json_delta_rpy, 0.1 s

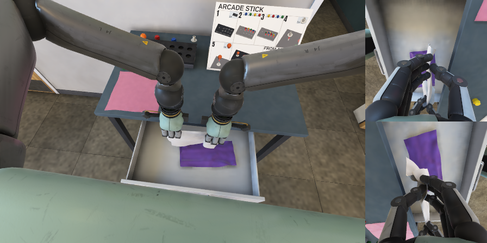R 409 -67 878, 0 1 -100, -100 1 0, 0, tips 0 -8 145, 23 -3 145, 0 9 149, -23 -4 145. L 406 84 885, 0 0 -100, 100 -1 0, 0, tips 0 16 143, 23 5 144, 0 0 146, -23 5 144. Base. Head 8 60. Camera 122 9 1473, 49 7 -87, 14 -99 0

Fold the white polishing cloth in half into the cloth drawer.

{}
